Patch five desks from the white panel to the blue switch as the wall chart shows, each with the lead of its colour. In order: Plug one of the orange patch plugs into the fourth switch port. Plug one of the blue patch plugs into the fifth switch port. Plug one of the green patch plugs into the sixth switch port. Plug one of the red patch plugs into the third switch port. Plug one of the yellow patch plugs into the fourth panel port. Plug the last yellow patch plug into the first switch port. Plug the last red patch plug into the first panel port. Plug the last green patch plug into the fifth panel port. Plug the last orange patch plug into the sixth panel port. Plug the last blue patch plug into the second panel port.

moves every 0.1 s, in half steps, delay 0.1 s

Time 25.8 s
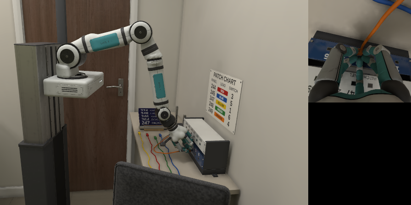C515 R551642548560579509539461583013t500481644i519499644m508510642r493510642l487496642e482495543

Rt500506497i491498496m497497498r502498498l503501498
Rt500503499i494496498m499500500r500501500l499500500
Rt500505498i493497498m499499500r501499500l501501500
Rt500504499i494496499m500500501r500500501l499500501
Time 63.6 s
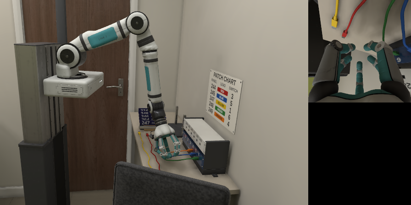C515 R524635514531582452590459487046t500469646i529491647m518525646r482525646l471490646e478485544

R479490488506536499500
R479492488506536499500
R479494488506536499500
R479498486506534497500
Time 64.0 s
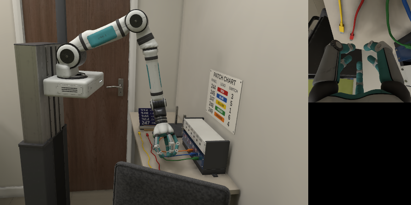C515 R519634511519584450583459462046t500469646i529491647m518525646r482525646l471490646e477483544

R479506484506530497500
R479516484504524498500
R487522487502514498500
R493524489
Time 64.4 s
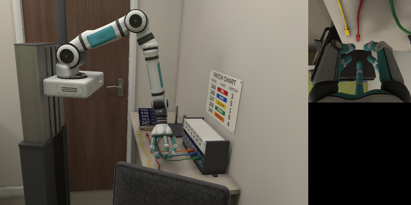C515 R515635508510586450572459443046t500469646i529491647m518525646r482525646l471490646e477484542

R497516494
R498506498502500500500
hold
R498498498500500500500
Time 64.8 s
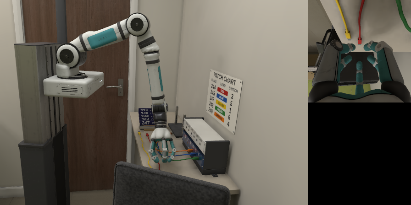C515 R515639507509587451570459441046t500469646i529491647m518525646r482525646l471490646e479487540

R498500498
hold
hold
hold
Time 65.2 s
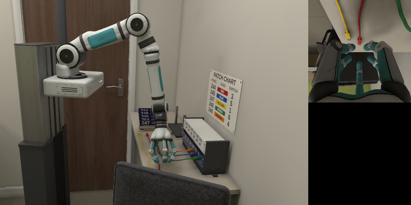C515 R515639507509587451570459441046t500469646i529491647m518525646r482525646l471490646e479488540

R497508494492500499500
R499520488484500498500
R500530482478500496500
R502534480475500493500
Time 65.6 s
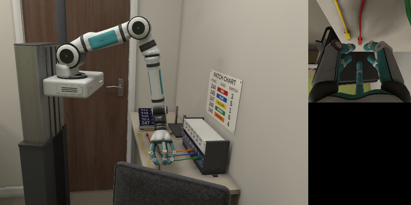C515 R515642505509583444570455444046t500469646i529491647m518525646r482525646l471490646e480491541

R502538478474500495500
R502538478478500496500
R502534480486500497500
R500526484t500501500i498501499m499499500r501499500l501501500
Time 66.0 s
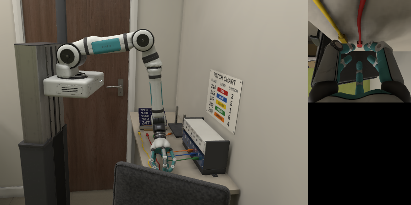C515 R516650500512572431568444453046t500469646i529491647m518525646r482525646l471490646e485504544

R499516490t500504500i495502500m497497500r503497500l504502500
hold
R498502500t500504500i496501500m497496500r503496500l504501500
R498502500t500504500i496501500m497496500r503496500l504501500
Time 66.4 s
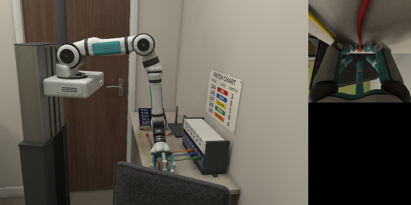C515 R516653499512571431568443454039t500473646i525492647m516522646r484523646l474492646e486509543

Rt500501500i497501499m499498499r501498499l502501499
Rt500505498i491503496m495493496r505493496l508503496
Rt500509496i485504493m492489494r508489494l513504494
Rt500511495i484504492m491488493r509488493l515505493
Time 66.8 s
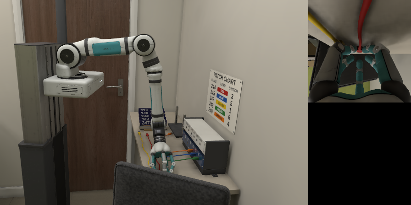C515 R516653499512571431568443454029t500476646i521495645m513517644r487518644l479493644e486509543

Ri486502493
Rt500508496
R498496498r502497499l503501499
R500476500500498500500i489498495m498497499
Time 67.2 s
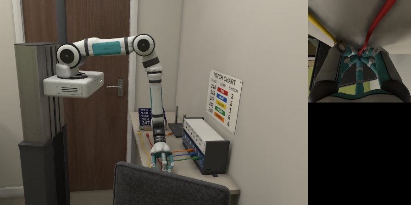C515 R516653499512571431568443454012t500480644i516501643m506509640r493509640l491496640e486509543

R500454502500494500500t500507497
R503440508500482502500
R507440515500472504500
R510448523499466506500
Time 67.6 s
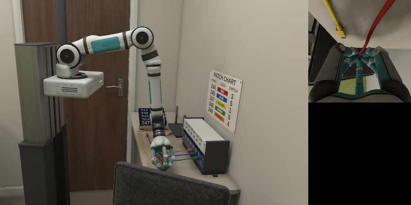C515 R517644500518571432572444460012t500481644i516501643m506509641r493509641l491496640e484501544

R513460529499462506500t500508497i488497495m498496498r503497498l503502499
R515472536500462504500
R512480539500462504500
R510484543499462506500
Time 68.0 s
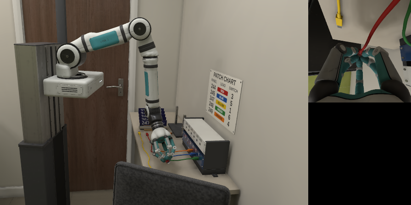C515 R520636508533572438582447481011t500481645i516502643m506509641r493509641l492496640e481492546

R510488545499462506500
R508490545500464504500
R506492545498464504500
R507494547498462504500
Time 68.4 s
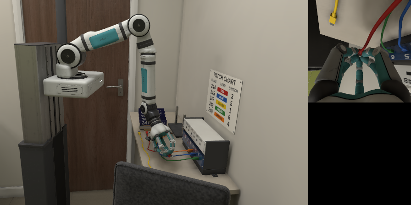C515 R523634518545573448586450505011t500481645i516502643m505509641r493509641l493496640e479488549

R507496547497462506500
R505496547497462506500
R505496547498462504500
R506498545498462504500
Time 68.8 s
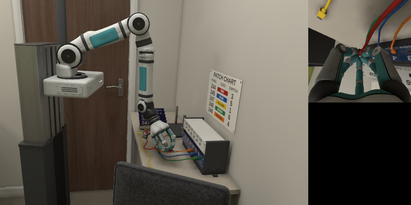C515 R525633529555574461583454531011t500481645i516502643m505509641r493509641l493496640e478486552

R508498545498462504500
R508498545498462504500
R508500545498462504500
R510502545498462504500
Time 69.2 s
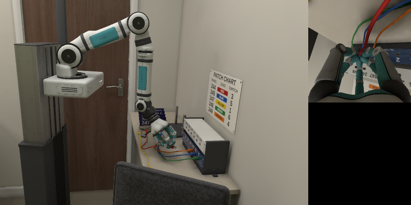C515 R527633539562575475573457554011t500481645i516502643m505508641r493509641l493496640e478485553

R512504545498462502500
R516506542496462502500
R520510538496462502500
R527514535496464504500
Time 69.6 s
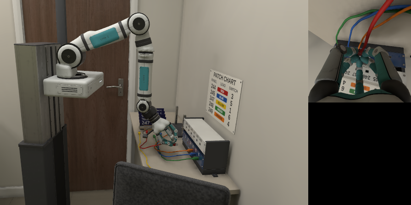C515 R530635549565575491556461573011t500481645i516502643m505508641r493509641l493496640e478486554

R531516529496464502500
R542514522498470502500
R549516517498476502500
R545510512498486500500
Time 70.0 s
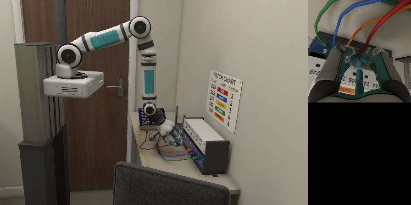C515 R539639556564576504538464585011t500481645i516502643m505508641r493509641l493496640e480490552

R531508507500494500500
R518502502
R506500499
hold
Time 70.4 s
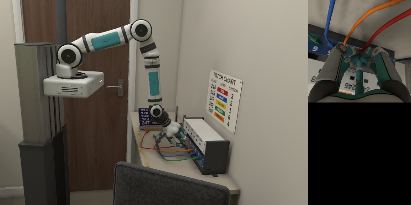C515 R545641558564577506534465587011t500481645i516502643m505508641r493509641l493496640e481493552

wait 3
R498498498
hold
hold
R500500500496500500500
R502502502492500499500
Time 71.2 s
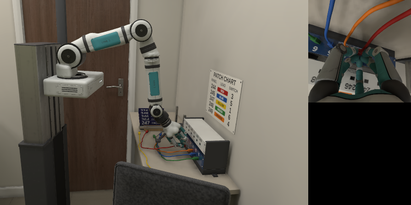C515 R545641558564577506534465587011t500481645i516502643m505508641r493509641l493496640e481493552

R504504504490498499500
R504504502490498499500
R504504502492500499500
R504502500494500497500
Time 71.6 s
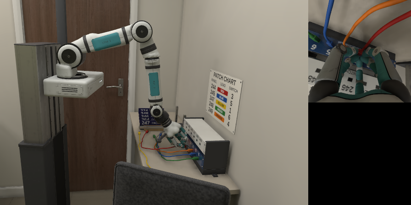C515 R546642558564577502533470590011t500481645i516502643m505508641r493509641l493496640e482495555

R504500500
R504498500498500500500
R504498500
R504498500
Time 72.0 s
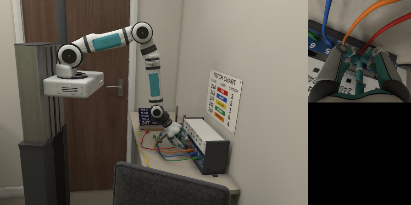C515 R547642559565576500532473591011t500481645i516502643m505508641r493509641l493496640e482496556

R504498498
R504498498
hold
hold
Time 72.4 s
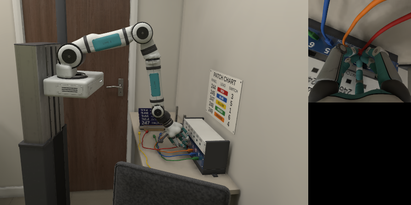C515 R549642559565576499532473591011t500481645i516502643m505508641r493509641l493496640e482496556

hold
R500498498
R502498500
R502498500
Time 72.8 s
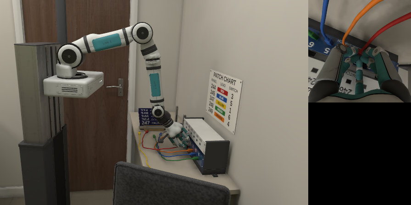C515 R549642559565576500532473591011t500482645i516502643m505508641r493509641l493496640e482496556

hold
R500498498
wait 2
R502498498
R504498498
R504498498
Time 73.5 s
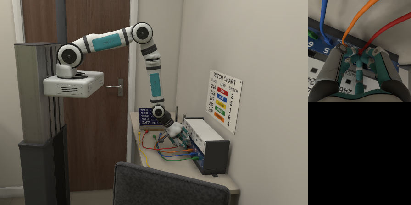C515 R549642559565576500532473591011t500481645i516502643m505508641r493509641l493496640e482496556

hold
hold
R504498498500498496500t500513493i480499489m494491493r507491493l508505494
R506498499501496494500t500516490i476501485m491487489r510487489l512506490
R506500499499496492500t500518489i474501484m490486488r511486488l514507489
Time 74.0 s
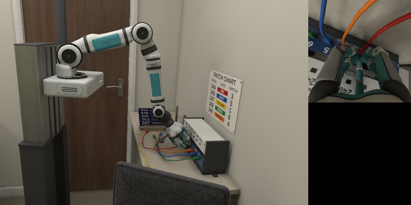C515 R550642559565576500532473591010t500482645i516502643m505508640r493508641l493496640e482497556

R506500499499496490500l511506491
R504498498501498492500l506506496
R504496496r511488489l504506497
hold
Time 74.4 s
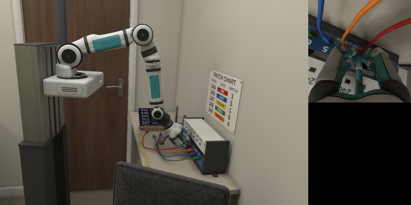C515 R550643560569572502528472592008t500483644i515503643m505508640r493506640l500497635e483498556

hold
R506498499501500494500
R508498499501498488500t500518489i474499483l503506498
R512498499
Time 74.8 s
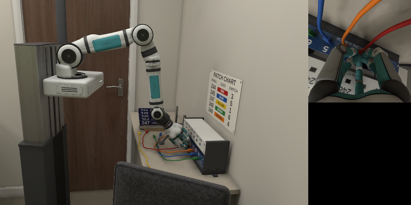C515 R550643560570572502528471592008t500483644i515503643m505508640r493506640l500497635e483499556

R514496499501500492500
R516496500
R518496500l502506499
hold
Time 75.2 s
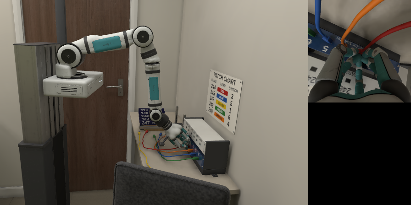C515 R551643560573569502526469592007t500483644i514503643m504508640r493506640l500496635e483500556

Rl501507500
hold
Rl499507501
R516496500500500496500i475500484l505506496
R514496499501500488500
R512496499504500478500
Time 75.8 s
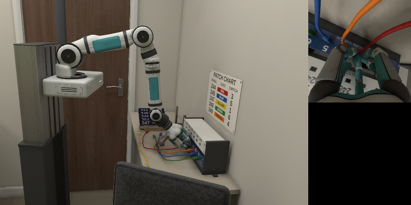C515 R551643560573569502526469592007t500483644i514504643m504508640r494505640l501496634e483500556

R510498497504500476500m491485488l503507497
R508498497504500482500
R506498499501500488500t500513492i475496484l500506500
Rt500511493i476497485r513493490l499504502
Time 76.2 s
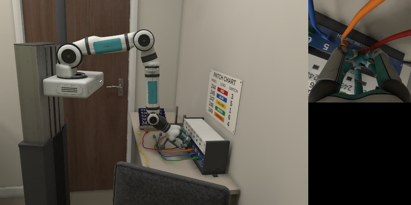C515 R552642559581559504522464591002t500489641i513507642m500508639r492501639l506498630e485505555

hold
hold
R496500498t500509495i479500487m495488492r509493493l497502504
R490500497t500502500i489498495m501497500r503501500l488499510
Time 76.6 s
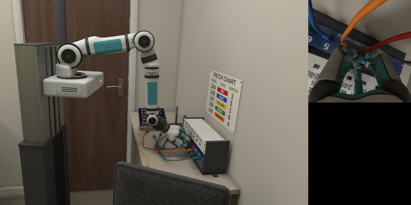C515 R552642559582557504521464591002t500489641i513507642m500508639r492501639l506498630e485506555

R486500497t500490504i506493502m511509506r494513506l475494515
R482500496502500500500t500483504i516489504m516517507r490521507l467492515
R482502494508502501500t500480504i516489504r490519506l468492514
R487500493512504499500t500485502i515490503m511510503r496514503l481496506
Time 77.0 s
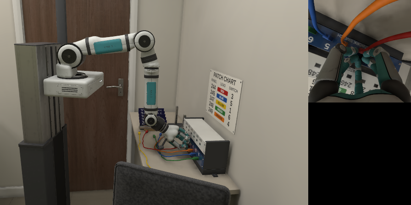C515 R550642559582557504521463590026t500477645i521501644m510517644r485514644l485493643e485505555

R491496493516504500500t500495501i510491502r498509502l492499502
R490496495518504498500t500501500i502492500r500507501
R490498495518506498500i498496500r500502500
R490498495516506498500
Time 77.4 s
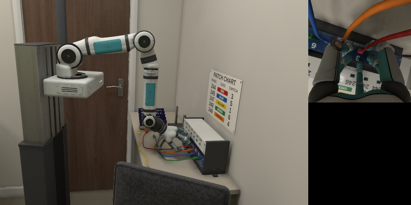C515 R548642558583555508524452585044t500469647i531490647m517524646r483525647l473491647e485506553

R490498495516506498500t500501500r500499500
R488498495518504498500
R488498495518504500500i499501500
R488498495518506500500
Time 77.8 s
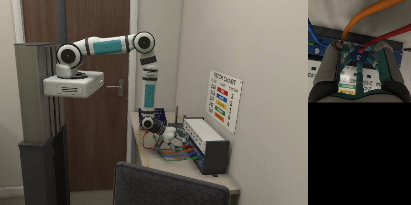C515 R546642558584553512526442577043t500470647i529490646m517524646r483524647l472491647e486507551

R490498495516506498500
R490498495516506498500
R490498495514504497500
R492498497510502499500
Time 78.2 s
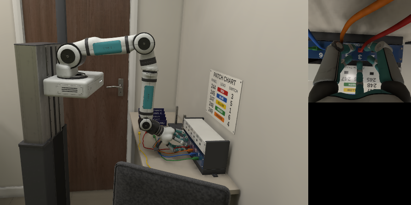C515 R545641557585551514529433568043t500471647i528491646m517524646r483524647l472491647e486508548

R496498498506502499500
R498498498
hold
hold
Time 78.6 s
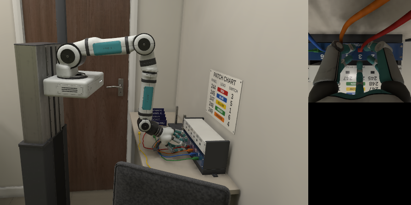C515 R544642557585550515529430565043t500471647i528491646m517524646r483524647l472491647e486509547

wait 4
R500498498500500502500
R506500501499500510500
R514500501498500516500
R518500502498500520500
R516500502498500518500
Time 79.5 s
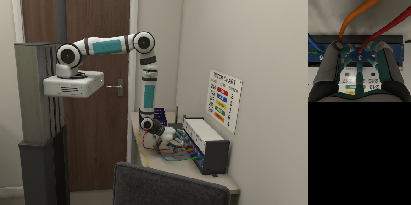C515 R546642557582555515534432566043t500471647i528491646m517524646r483524647l472491647e485506548

R508500501499500512500
hold
hold
Rt500502500i499500500m500499500r501499500l501501500
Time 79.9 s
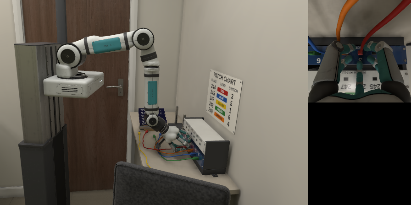C515 R548643558577563514540437566043t500471647i528491646m517524646r483524647l472491647e485503549

Rt500505500i496501500m498497500r503496500l505502500
hold
Rt500505500i496501500m498497500r503496500l505502500
Ri496501500m497497500r502496500
Rt500502500i496501500m498497500l502501500
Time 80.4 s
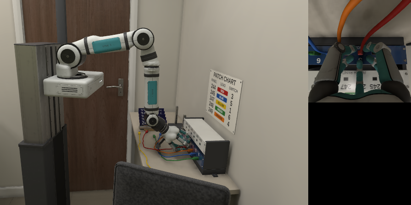C515 R548643558577563514540437566035t500475647i525492646m516521646r485521647l477493647e485503549

Rt500503498i496501498m498497498r503496498l505501498
Rt500501500i499500500m500499500r501499500l501500500
Rm499499500
Ri500500501m500500501
